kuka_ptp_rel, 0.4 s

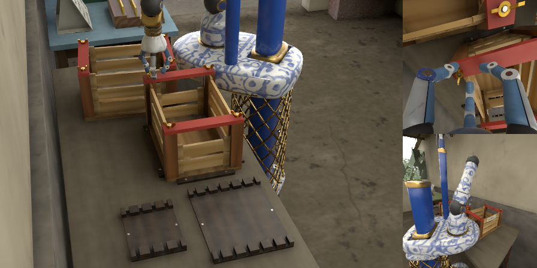R joints -43 23 44 114 -20 51 -75, 133 397 1012, 0 1 -100, -99 13 0, 44, tips 0 -32 147, 25 14 147, -25 14 147. Torso joints 579. Base. Camera -690 1838 1953, 33 -73 -59, -91 -41 0

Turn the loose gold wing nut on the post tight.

PTP_REL {A1 -3.89, A2 2.29, A3 0.64, A4 -2.41, A5 -2.33, A6 1.41, A7 0.31}
GRIP(42.9)
